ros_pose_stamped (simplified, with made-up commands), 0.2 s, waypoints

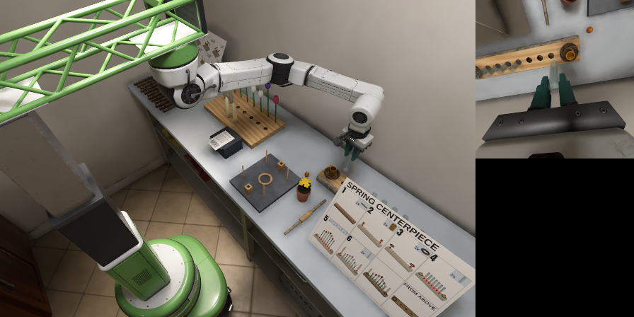R 767 -365 226, 7 0 -100, 0 100 0, 20. Base. Camera 51 -693 1057, 35 55 -76, 79 -61 -8
pose: {position: {x: 0.7669, y: -0.3648, z: 0.2257}, orientation: {x: 0.000, y: 0.999, z: 0.002, w: 0.037}}
gripper: {position: 0.0202}
base: {forward: 0.0000, left: 0.0000, turn_left: 0.000}

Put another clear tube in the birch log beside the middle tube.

pose: {position: {x: 0.7678, y: -0.4252, z: 0.2030}, orientation: {x: 0.001, y: 0.999, z: -0.001, w: 0.041}}
gripper: {position: 0.0142}
base: {forward: 0.0000, left: 0.0001, turn_left: 0.000}
